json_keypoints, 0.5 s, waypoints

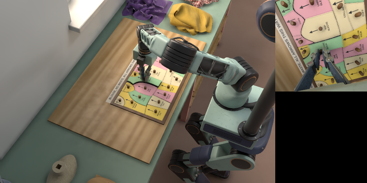R 434 -18 49, 0 0 -100, -100 7 0, 11. Base. Camera 62 887 1220, 25 -55 -80, -91 -42 0
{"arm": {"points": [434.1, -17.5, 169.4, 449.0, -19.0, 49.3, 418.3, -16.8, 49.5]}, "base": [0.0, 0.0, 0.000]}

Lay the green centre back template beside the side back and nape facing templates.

{"arm": {"points": [434.8, -18.2, 163.3, 444.3, -19.3, 43.3, 424.4, -17.9, 43.4]}}
